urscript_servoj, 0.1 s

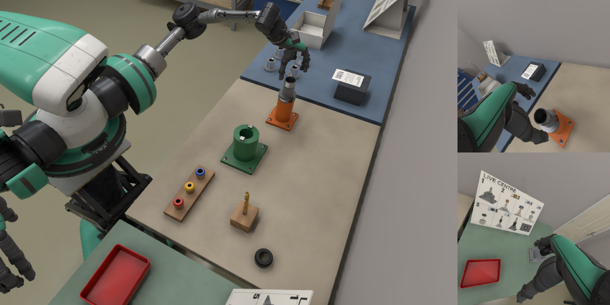R joints 155 63 -87 105 -87 115 -122, 414 -294 1234, 0 0 -100, 93 -36 0, 96, tips 15 -12 123, 21 106 124, 4 106 125, -13 107 122, -28 104 102. L joints 14 109 18 92 77 -91 72, 483 561 1103, 11 -5 -99, -39 -92 1, 80, tips 15 1 125, 24 -94 126, 6 -94 126, -10 -40 66, -21 -39 60. Torso joints 172. Base. Camera 796 -253 1708, -36 52 -78, 81 59 1
servoj([2.7095, 1.1000, -1.5112, 1.8371, -1.5154, 2.0019, -2.1304]) # right
rq_move(0) # right
set_thumb([0.015, -0.012, 0.123]) # right
set_index([0.021, 0.106, 0.124]) # right
set_middle([0.004, 0.106, 0.125]) # right
set_ring([-0.013, 0.107, 0.122]) # right
set_little([-0.028, 0.104, 0.102]) # right
servoj([0.2522, 1.8940, 0.3109, 1.6054, 1.3387, -1.5812, 1.2547]) # left
rq_move(44) # left
set_thumb([0.015, 0.001, 0.125]) # left
set_index([0.024, -0.094, 0.126]) # left
set_middle([0.006, -0.094, 0.126]) # left
set_ring([-0.010, -0.040, 0.066]) # left
set_little([-0.021, -0.039, 0.060]) # left
set_torso([0.172])
set_base([0.000, 0.000, 0.0000])

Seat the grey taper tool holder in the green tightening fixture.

servoj([2.7095, 1.0978, -1.5113, 1.8364, -1.5151, 2.0020, -2.1292]) # right
servoj([0.2866, 1.8404, 0.2754, 1.6465, 1.2912, -1.5848, 1.2696]) # left
rq_move(48) # left
set_thumb([0.015, -0.003, 0.125]) # left
set_index([0.024, -0.093, 0.126]) # left
set_middle([0.006, -0.092, 0.126]) # left
